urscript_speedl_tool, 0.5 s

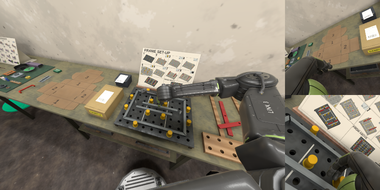R 115 490 409, 1 100 0, 29 0 96, 24, tips 15 27 124, 24 66 125, 6 67 125, -10 40 66, -21 39 60. L -473 212 120, 0 100 0, 18 0 -98, 96, tips 15 12 123, 21 -106 124, 4 -106 125, -13 -107 122, -28 -104 102. Base. Head -10 45. Camera 1391, 0 71 71, 100 0 0

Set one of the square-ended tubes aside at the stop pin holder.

speedl(in_tool([0.000, 0.000, 0.046, 0.00, 0.00, 0.00]), a=5) # right
rq_move(191) # right
set_thumb([0.000, 0.000, 0.000]) # right
set_index([0.000, 0.000, 0.000]) # right
set_middle([0.000, 0.000, 0.000]) # right
set_ring([0.000, 0.000, 0.000]) # right
set_little([0.000, 0.000, 0.000]) # right
speedl(in_tool([0.000, 0.000, 0.000, 0.00, 0.00, 0.00]), a=5) # left
rq_move(0) # left
set_thumb([0.000, 0.000, 0.000]) # left
set_index([0.000, 0.000, 0.000]) # left
set_middle([0.000, 0.000, 0.000]) # left
set_ring([0.000, 0.000, 0.000]) # left
set_little([0.000, 0.000, 0.000]) # left
set_base([0.000, 0.000, 0.000])
set_head([0.00, 0.00])
